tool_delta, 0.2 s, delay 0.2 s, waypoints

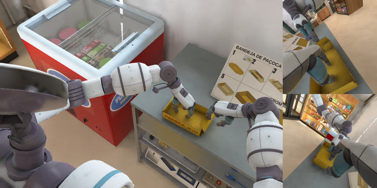R 294 1032 659, -21 97 15, -80 -26 54, 15, tips 21 33 154, 23 82 155, 9 54 93. L 161 1100 751, -1 100 0, -82 -1 57, 24, tips 22 -26 153, 23 -86 154, 9 -55 91. Base. Camera 1122, -3 78 62, 100 4 0

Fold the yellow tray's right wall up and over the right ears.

R500524521501500500501t500500500i499502500m499500500 L501500508500500500499t500499500i499497501m500501499 B500500499
